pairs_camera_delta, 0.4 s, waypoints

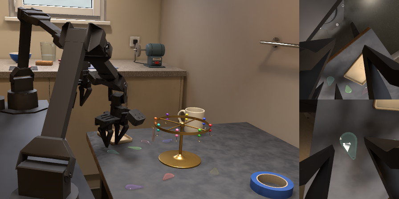R -126 147 1095, -12 95 28, 61 -15 78, 42. L -268 18 1198, -10 95 28, 60 -17 78, 38. Camera 436, 5 -97 -23

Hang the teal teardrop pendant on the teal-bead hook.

R: position x=-1 y=+21 z=+3 rotation rx=+0.0 ry=-1.1 rz=+0.0 | L: rotation rx=+0.0 ry=+0.1 rz=-0.1
